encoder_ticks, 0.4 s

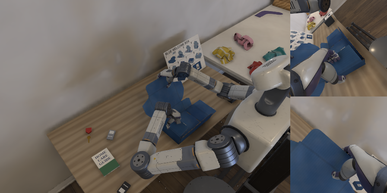R joints 48 14 -38 93 17 -84 33, 661 -74 212, 14 2 -99, 98 12 14, 55, tips 15 12 124, 21 83 125, 4 82 125, -12 82 122, -28 84 109. L joints 51 41 -65 112 77 -70 -29, 427 70 117, 0 9 -100, 1 100 9, 59, tips 15 -10 124, 21 -84 126, 4 -84 125, -13 -85 122, -28 -86 109. Torso joints 730. Base. Camera -38 720 1169, 52 -47 -72, -66 -75 1
2592,2213,1610,3110,2241,1097,2422,55,15,12,124,21,83,125,4,82,125,-12,82,122,-28,84,109,2624,2512,1308,3325,2929,1257,1715,59,15,-10,124,21,-84,126,4,-84,125,-13,-85,122,-28,-86,109,730,0,0,2048

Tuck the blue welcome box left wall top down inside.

2576,2240,1617,3308,2257,933,2471,55,15,11,124,22,81,126,4,81,125,-12,82,121,-27,84,109,2624,2510,1306,3325,2926,1257,1717,60,15,-10,124,21,-85,126,4,-84,125,-13,-84,122,-28,-87,109,730,0,0,2048
